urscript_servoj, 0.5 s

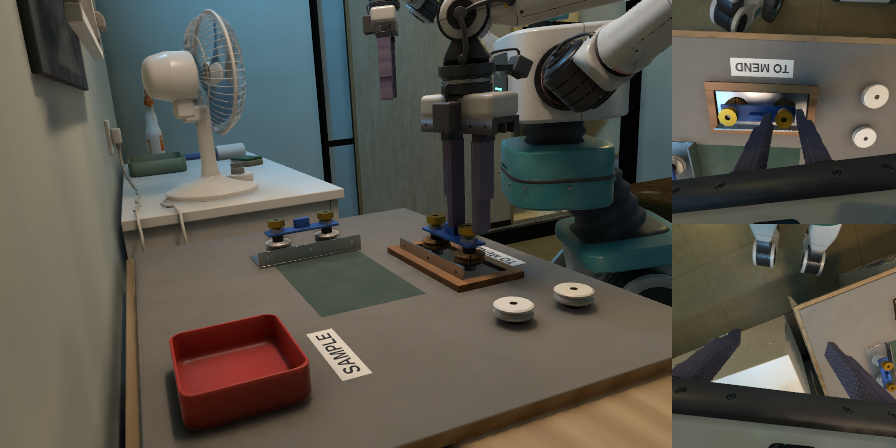R joints 131 10 -94 85 -50 97 -104, 372 8 253, 0 0 -100, 0 100 0, 128. L joints 45 123 -44 127 112 -81 52, 246 464 87, 1 0 -100, -65 76 -1, 35. Torso joints 217. Base. Camera 295 1189 273, 17 -95 -24, -98 -16 -8
servoj([2.2860, 0.1763, -1.6402, 1.4772, -0.8740, 1.6918, -1.8221]) # right
rq_move(0) # right
servoj([0.7872, 2.1454, -0.7593, 2.2153, 1.9577, -1.4184, 0.9128]) # left
rq_move(185) # left
set_torso([0.217])
set_base([0.000, 0.000, 0.0000])

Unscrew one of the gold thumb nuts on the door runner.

servoj([0.9085, 2.0742, -0.8112, 2.2134, 1.9075, -1.5147, -0.1503]) # left
set_base([0.000, 0.000, 0.0001])
